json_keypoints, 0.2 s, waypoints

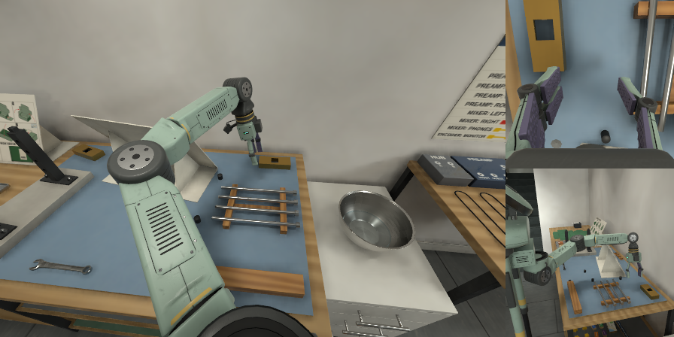R 826 12 116, -3 -23 -97, -100 8 1, 70. Base. Camera 240 3 558, 75 3 -66, 3 -100 0
{"arm": {"points": [828.7, 39.6, 233.2, 870.5, 8.1, 116.2, 780.7, 15.3, 116.8]}, "base": [0.0, 0.0, 0.000]}

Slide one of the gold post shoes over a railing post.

{"arm": {"points": [900.8, 36.7, 201.6, 943.6, -2.4, 87.3, 853.6, 1.8, 87.7]}, "base": [0.0, 0.1, 0.000]}
